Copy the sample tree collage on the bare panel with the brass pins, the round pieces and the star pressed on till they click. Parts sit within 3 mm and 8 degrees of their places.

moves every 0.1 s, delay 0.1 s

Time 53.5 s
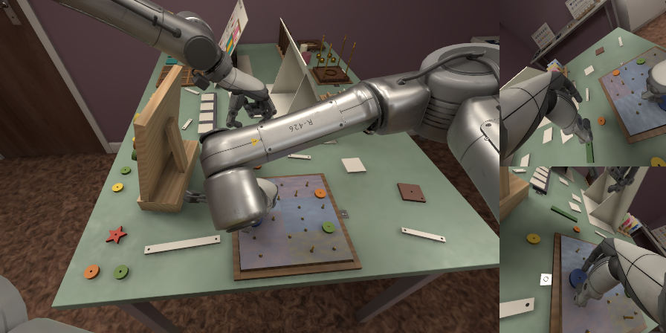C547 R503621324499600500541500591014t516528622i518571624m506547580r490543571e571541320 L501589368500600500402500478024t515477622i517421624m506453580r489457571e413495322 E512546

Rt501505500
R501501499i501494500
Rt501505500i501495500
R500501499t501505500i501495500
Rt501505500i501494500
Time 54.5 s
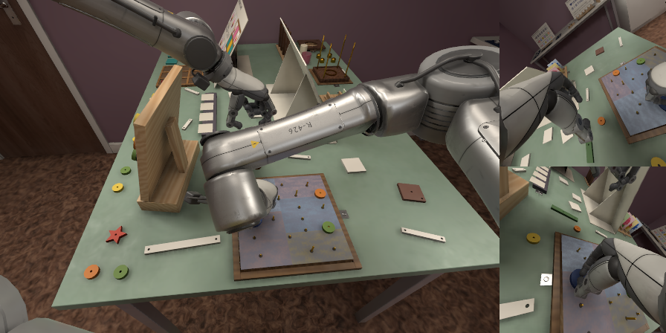C546 R503622324499600500541500591000t518541622i520557623m507547580r489543571e570542320 L501589368500600500402500478024t515477622i517421624m506453580r489457571e413495322 E512546

R500514497i500501501
R501518497
R501520498i499502502
Rt500501502i499504503
R501519499t500500502i499504503
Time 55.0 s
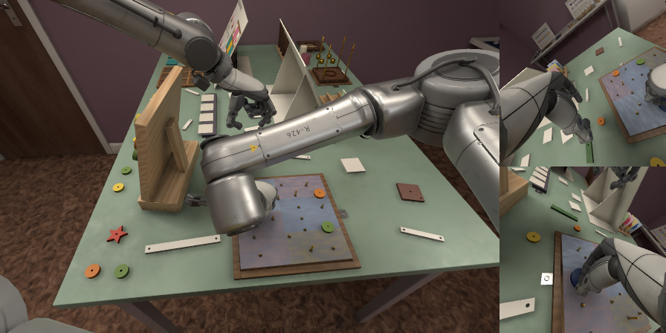C546 R503624325499600501541499591000t519543620i520558621m507547580r489543571e570543321 L501590368500600500402500478024t515477622i517421624m506453580r489457571e413496324 E512546

Ri499505503
R501518499499500499500t500499503i499505504
Rt499496503i499503503m500500499
Rt499499502i499500502m500500497r500500498 Le492512503
Rt499501501i500498501m500500496r500500497 L501500500e484523506
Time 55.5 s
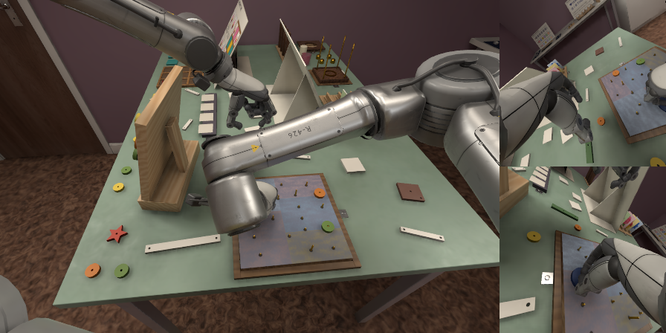C546 R503624325498600501541500591000t519543618i520559619m507547579r489543571e571543321 L501589369500600500402500478024t515477622i517421624m506453580r489457571e412497324 E512546

Rt499502502r500500497 Le480529507
Rt499502503m500500497r500500497 Le482531508
Rt499502503m500500497r500500497 Le481533507
Le483534507
Rt499502503m500500497r500501497 L500500501e489525505
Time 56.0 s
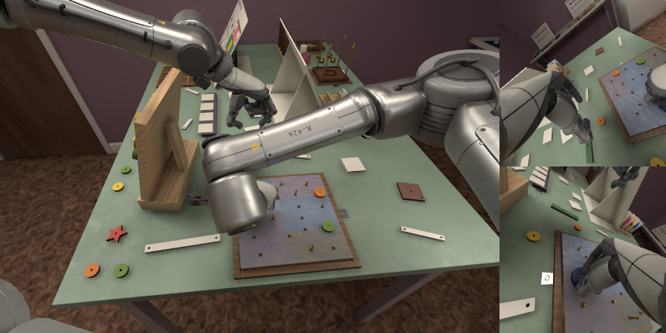C546 R503624325499600501542500591000t519543617i520558618m507547574r489544566e571543321 L501589368500600500402500478024t515477622i517421624m506453580r489457571e402513327 E512546

Le496512503
Rt499502503m500500497r500501497
hold
Rt499502503m500500497r500501497
R500515499
R500505499
